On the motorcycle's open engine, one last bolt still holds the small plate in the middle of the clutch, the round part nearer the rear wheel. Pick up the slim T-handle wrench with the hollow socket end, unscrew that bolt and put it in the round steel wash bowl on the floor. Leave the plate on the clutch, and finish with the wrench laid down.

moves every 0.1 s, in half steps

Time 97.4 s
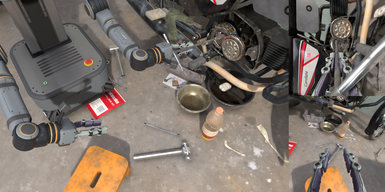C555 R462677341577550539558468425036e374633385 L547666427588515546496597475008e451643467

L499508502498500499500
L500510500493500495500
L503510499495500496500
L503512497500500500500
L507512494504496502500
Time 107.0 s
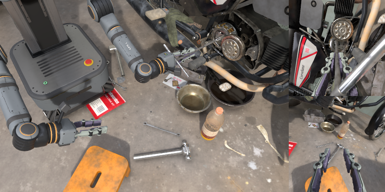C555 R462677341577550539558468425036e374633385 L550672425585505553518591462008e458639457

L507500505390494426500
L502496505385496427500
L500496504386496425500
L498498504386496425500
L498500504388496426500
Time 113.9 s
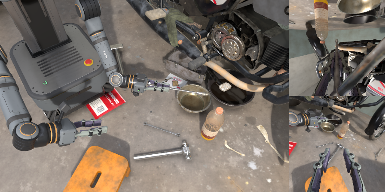C555 R462676341577550539558468425036e374633385 L525713410598519492507504600008e443644464

L483584547492470540500
L485562537493476532500
L497540523499486530500
L509526515502494531500
L531512513504500538500
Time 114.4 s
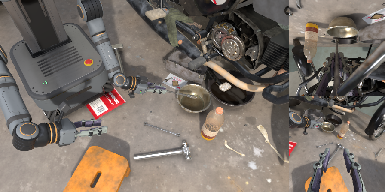C555 R462677341577550539558468425036e374633385 L523728417589545507489506599008e446643462

L546500515504504547500
L554488516503506551500
L552482515505510552500
L550478516507514551500
L550476514511520548500
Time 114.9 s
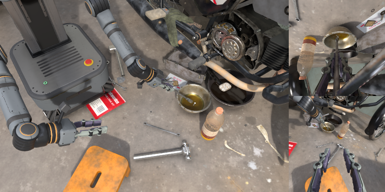C555 R462676341577550539558468425036e374633385 L534726421567574506493499600008e453644474

L546474508509520541500
L539474505509518530500
L525480502506512518500
hold
hold
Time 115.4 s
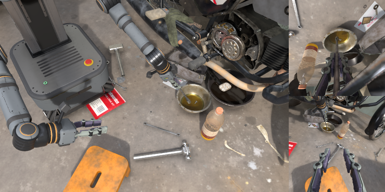C555 R462677341577550539558468425036e374633385 L542722421550587503506493600008e463642476

hold
hold
hold
L500500500
hold
hold
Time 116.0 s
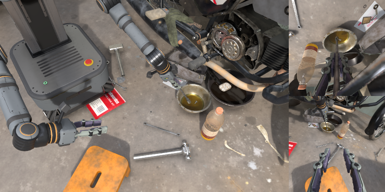C555 R463677341577550539558468425036e374633385 L542722421550586504506492600008e463642476

hold
R499498502500500500504 L504476484504510500500
L509452469510524498500
L511424448519542497500
L507412440525554497500
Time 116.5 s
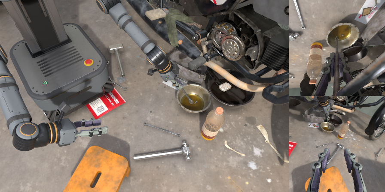C555 R462677341577550539558468425040e374633385 L543714415551586502522485596008e463642475

L504410439530564500500
L497418445532568500500
L491430453532570502500
L485440457531570504500
L482450460528570505500
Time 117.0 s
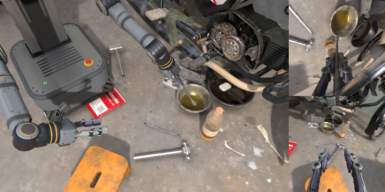C555 R462677341577550539558468425040e374633385 L541698404549587496566466567008e464641471

L479456461526570504500
L479462461524572504500
L477466460523574503500
L476468458521574502500
L475468455519574501500
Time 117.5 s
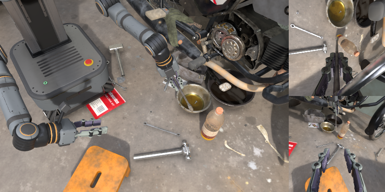C555 R462677341577550539558468425040e374633385 L536691395542590487590460516008e464641468

L473468450515574500500
L472468447512576498500
L469468444510576498500
L469466444506576496500
L465466442504576495500
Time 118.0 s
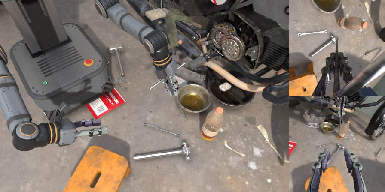C555 R462677341577550539558468425040e374633385 L530684383532591473583460461008e464640464

L461466443502576494500
L455468440501576492500
L450470438498576490500
L443474440495578491500
L437478444492578492500
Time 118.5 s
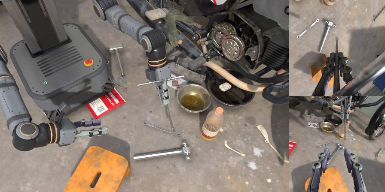C555 R462677341577550539558468425040e374633385 L519678369516589458545456423008e463638460

L428482444492576494500
L420488447490576494500
L407496453489576495500
R501500503 L398504460486576498500
R505520504 L386514468484574502500
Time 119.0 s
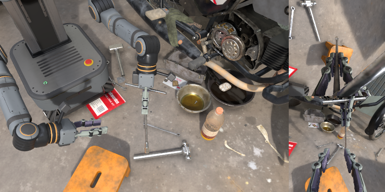C555 R463677341577550539558468425040e374633385 L500677359492585448495448415008e459638455

R508538508 L383522475485568505500
R513540510501500498500 L394524484487556505500
R517528511 L418520494491542507500
R532522517 L452510502494524504500
R544526525 L478502502
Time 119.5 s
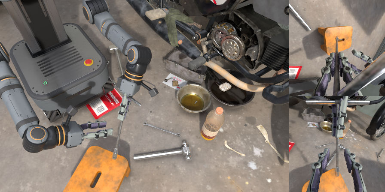C555 R467684343578549540558468425040e377631384 L481682356471581448469441425008e453639453

R551530530
R548528526
R537522520 L501498503
R526514515 L501498503499500502500
hold
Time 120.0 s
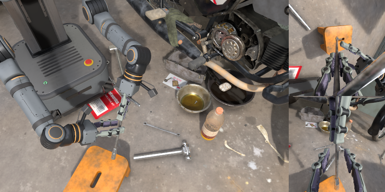C555 R476690348578549539558468425040e385625381 L481682356470580449469441426008e453639453

R504500506
hold
hold
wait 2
L499494502
hold
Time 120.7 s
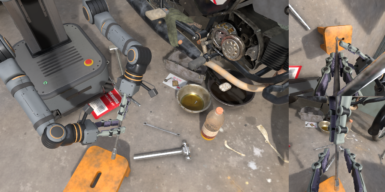C555 R476690348578549539558468425040e386625381 L481682356470580448469441426008e453639453

hold
hold
R499496502499500502460
hold
hold
hold
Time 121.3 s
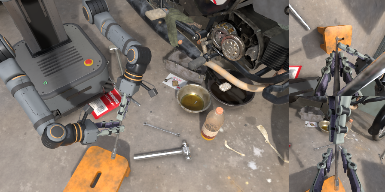C555 R476690348577550539558468425017e386625381 L481682356470580449469441426008e453639453

hold
hold
hold
hold
L500498500500500500540
L500498500500500500540
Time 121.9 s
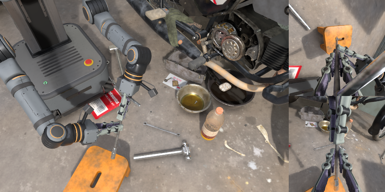C555 R476690348577550539558468425008e386625381 L481682356470580449469441425009e453639453

L500498500500500500540
R498496504 L501498503500500500540
L501500503500500500540
L501498503500500500531
hold
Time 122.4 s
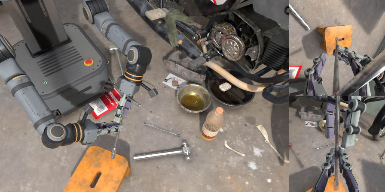C555 R476691348577550539559468425008e386625382 L481682356470580449469441425064e453639453

L499498502
hold
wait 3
L506482511
L517452531
L528424548
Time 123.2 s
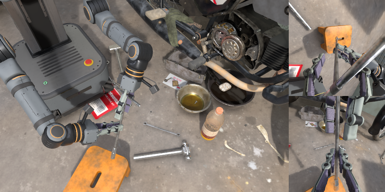C555 R476691348577550539559468425008e386625382 L483677358470580449469441425064e454639454

L532412559
R496496498497496503500 L532410559
R490500494489492511500 L532410559
R479504483480484522500 L528426548
R470504473472480532500 L516454530
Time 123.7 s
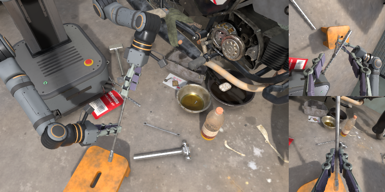C555 R474692346570559540566468432008e386624381 L489659370471580448469441425064e462640463

R460502460467476538500
R453500450465476542500
R449492440465480542500
R443486433465482544500
R440478425464486546500
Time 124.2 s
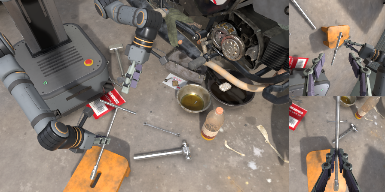C555 R464691334541586529584476451008e390618377 L490658371470581449469441425064e464639464

R436468419463488547500
R433460416463490547500
R432448413464492546500
R438446420466494540500
R451450434472498532500
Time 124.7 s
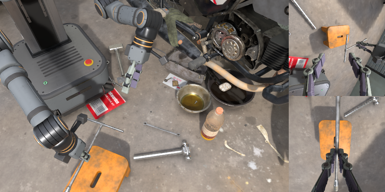C555 R450683315508600506592495461008e393611373 L490658371470581449469441425064e464639464

R466464458482500523500
R482478480
R492488494496500505500 L501498503
hold
hold
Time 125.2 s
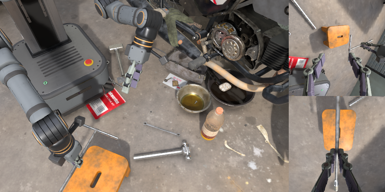C555 R447680311501600499592499461008e394609373 L490658371470581449469441425064e464639464

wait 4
R498494506 L499498502
hold
hold
R498496504
hold
hold
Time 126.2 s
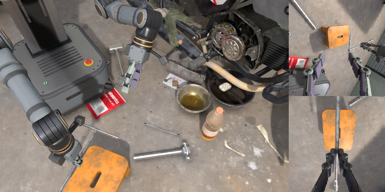C555 R447680311501600499592499461008e394610373 L490658371470581449469441425064e464639464

hold
R498502504e502496494 L499504502e501506498
R498512504e502506494 L499514502e501516498
R498524504e502520494 L499528502e501528498
R499536502e502532494 L502540501e501540498
R499548502e503536493 L502552501e499548497
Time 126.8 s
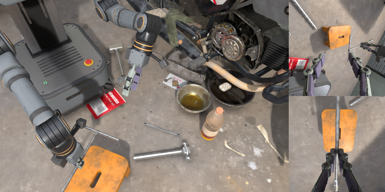C555 R447685311500600499592499461008e394613373 L490664371470581449469441425064e464643464

R499556502e503538493 L502558501e498552499
R499552502e503540493 L499556502e498552499
R498548504e502544496 L499550502e498552499
R498544504e502544496 L499548502e499550497
R498546504e502542496 L499548502e501550498
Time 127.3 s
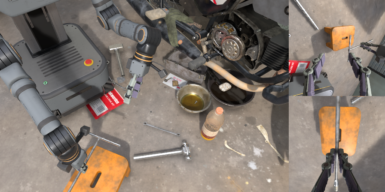C555 R447698311501600499592499461008e394623372 L490676371470581449469441425064e464655464

R498544504e502544496 L499548502e501550498
R498546504e502542496 L499548502e501550498
R497544503e502544496 L500546500e501548498
R497542501e502542496 L500544500e502548496
R499542502e502542496 L502546501e501548498
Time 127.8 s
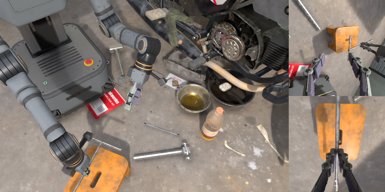C555 R447708311501600499592499461008e394634372 L490687371470580449469441425064e464665464

R498542504e502544496 L501544503e501548498
R498544504e502542496 L501546503e501548498
R498542504e502542496 L499546502e501548498
R499542502e502542496 L500546500e499548497
R499542502e502544496 L500546500e499548497
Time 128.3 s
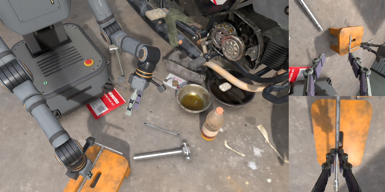C555 R447719311501600499592499461008e394645372 L490697371470581449469441425064e464676464

R499544502e502544496 L500546500e501550498
R499546502e502544496 L499548502e501550498
R498542504e501546498 L499546502e501550498
R498534504e500550500 L499538502e502548496
R497522503e500540500 L500526500e503538497
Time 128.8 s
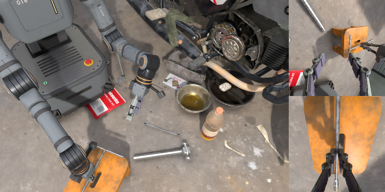C555 R447729311501600499592499461008e394656372 L490707371470581449469441425064e464687464

Re501520498 Le503522497
hold
R499494502
R499496502 L501500503
hold
hold
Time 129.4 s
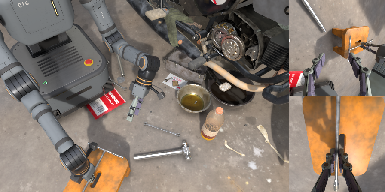C555 R447730311501600499592499461008e394659373 L490708371470581449469441425064e464689464

R502508494502498501500
R500516494
R496518494502500501500
R493512501e509458478
R495504502e505472487
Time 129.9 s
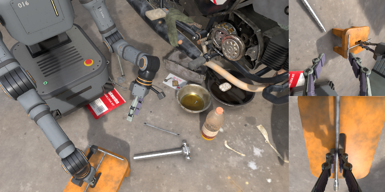C555 R447733310500600500592500462008e396649368 L490708371470581449469441425064e464689464

Re502488494
hold
hold
R497496503500500500532
hold
hold
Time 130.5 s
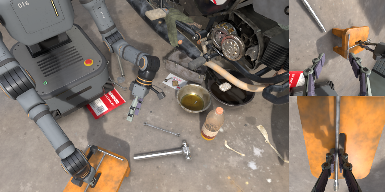C555 R447734310500600500592500462011e397647367 L490708371470581449469441425064e464689464

hold
hold
R498498506
hold
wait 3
R497494503
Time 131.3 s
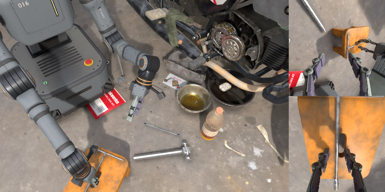C555 R447734310500600501592500462040e397647367 L490708371470581449469441425064e464689464

R499486502e494524508
R500470500
R499446502
R498424504
R498408506
